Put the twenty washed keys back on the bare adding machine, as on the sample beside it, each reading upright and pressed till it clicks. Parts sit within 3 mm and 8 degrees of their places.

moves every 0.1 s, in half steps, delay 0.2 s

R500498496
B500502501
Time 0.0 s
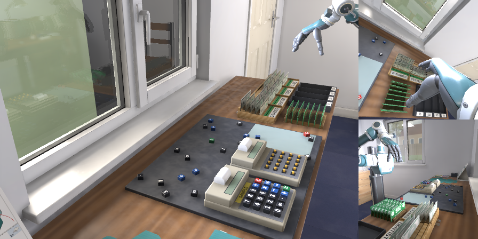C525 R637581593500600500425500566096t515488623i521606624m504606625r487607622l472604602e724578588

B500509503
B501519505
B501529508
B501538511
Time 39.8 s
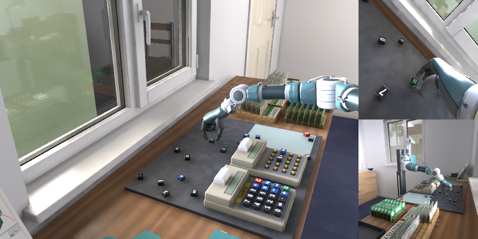C525 R530659543499600500405499530017t515524624i515569625m506543574r490540566l478539560e624595497

hold
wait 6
R502496496
hold
hold
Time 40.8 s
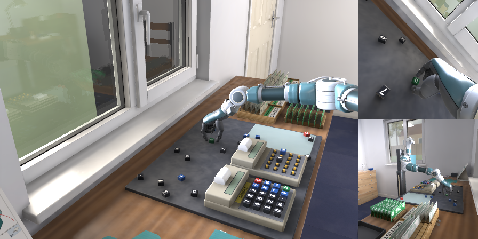C525 R530660543500600500405500530017t515524624i515569625m506543574r490540566l478539560e624596497

hold
Rt501504500i500495500
hold
Rt500504500i500495500
Rt500503500i500495500
Rt500503500i500495500
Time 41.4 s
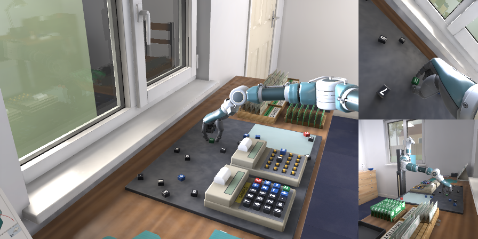C525 R530660543500600500405500530012t515527624i515566625m506543574r490540566l478539560e624596497

Rt500503500i500495500
Rt500502500i500497499
Rt500507498i501492497m500500498r500500498l501501498
Rt501513496i502488495m500500497r500500497
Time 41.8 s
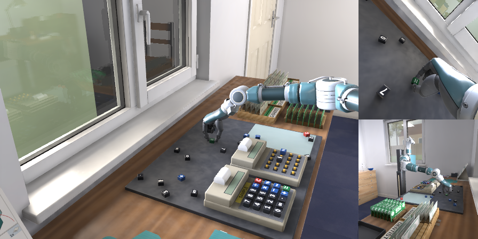C525 R530660543500600500405500530008t515529624i515562626m506543574r490540566l478539560e624596497

Rt501514496i502487496m500500497l501500497
R502496498t501515496i502487496m500500497r500500497l500500497
R502490498t501514496m500500497r500500497
R504476496m500500497r500500497l500500498
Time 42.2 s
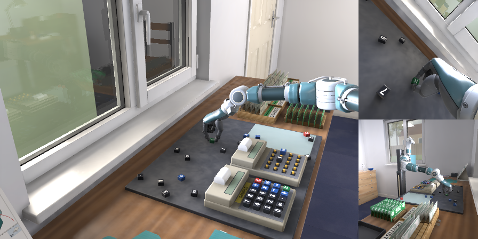C525 R530660543500600500405500530007t515530624i516560625m507544571r490540563l479539557e624596497

R507460491500504500500m500500497r500500497l501501498
R523448482500516500500
R546438468500530500500m500500497r500501497l500501498
R571440456500546500500
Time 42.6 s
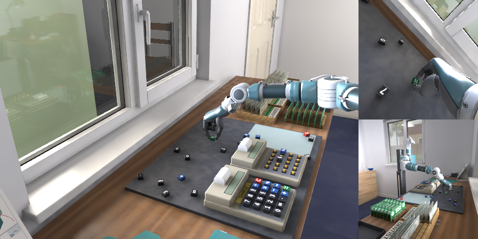C525 R531656542500600500405500531006t515531624i516560625m507544568r490540560l479540554e626594498

R586450445500558500500m500500497l500500498
R594464439498566500500
R599476434498570500500m500501498r499501499l500501499
R603484434498572500500
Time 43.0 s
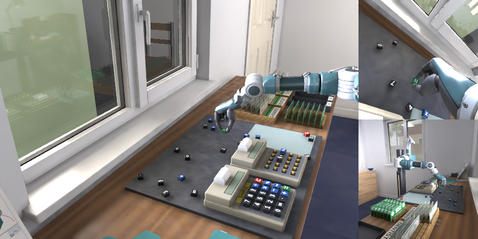C525 R544645535500600501418499557006t515531624i516560625m507544565r490541557l479541552e644587498

R605490432498572498500
R607496431498572498500t502514496r500501499
R607502431498574498500
R607506433498574496500
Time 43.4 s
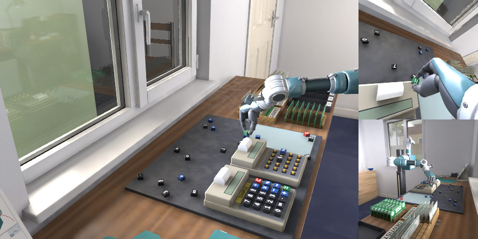C525 R565641522499600500455499589007t515531624i516560625m507545563r490542557l478542551e660585495

R605510434498572496500
R601514436498568496500
R592518441498562496500
R576520450498554496500
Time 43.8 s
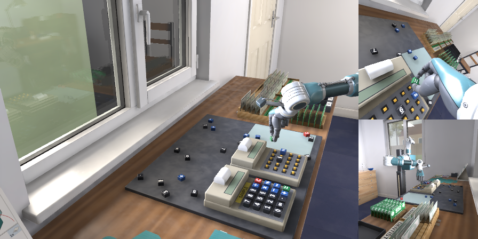C525 R586642509498600500505500600007t515531624i516560625m507545563r490543556l478542551e668583492

R557522461498540496500
R540520473498526498500
R523516484498514498500
R509510491498508498500
